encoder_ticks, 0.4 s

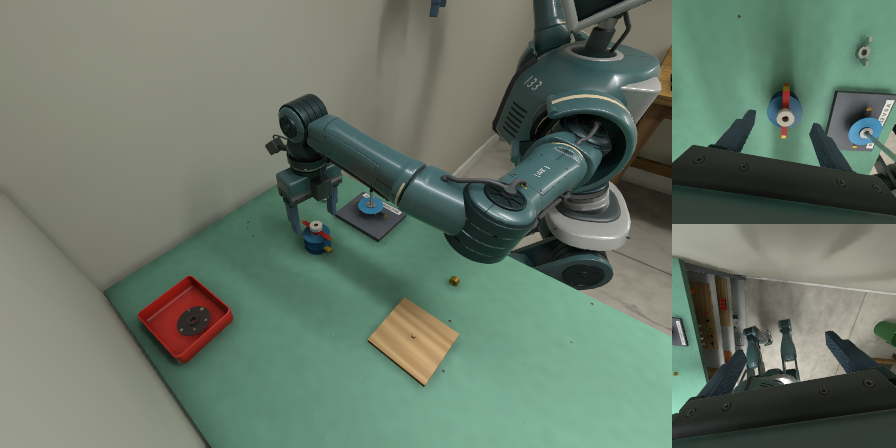R joints 157 33 -121 87 -38 105 -134, 373 -185 336, 0 0 -100, 0 -100 0, 110. L joints 107 69 -96 87 -85 100 -11, 463 437 87, 0 0 -100, -49 -87 0, 76. Torso joints 251. Base. Camera 231 841 521, 30 -65 -70, -92 -39 -3
3835,2418,668,3039,1618,3242,521,110,3262,2829,957,3036,1085,3185,1920,76,251,0,0,2048

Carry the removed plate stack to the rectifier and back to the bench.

3835,2418,668,3039,1619,3243,521,110,3256,2833,955,3045,1082,3175,1924,76,251,0,0,2048
